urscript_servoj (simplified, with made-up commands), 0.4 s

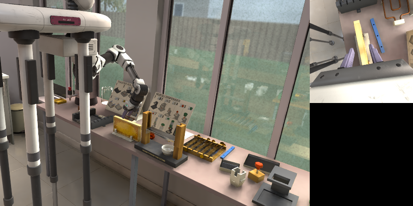R joints -22 102 116 136 -91 -91 -22, 484 -94 148, 0 49 -87, 100 1 1, 45. Torso joints 655. Base. Camera -623 -1099 733, 77 55 -31, 60 -79 8
servoj([-0.3793, 1.7791, 2.0235, 2.3752, -1.5861, -1.5858, -0.3815])
rq_move(151)
set_torso([0.655])
set_base([0.000, 0.000, 0.0000])

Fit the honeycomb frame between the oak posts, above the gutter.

servoj([-0.3515, 1.7457, 2.0867, 2.3466, -1.5331, -1.5575, -0.3931])
set_torso([0.657])
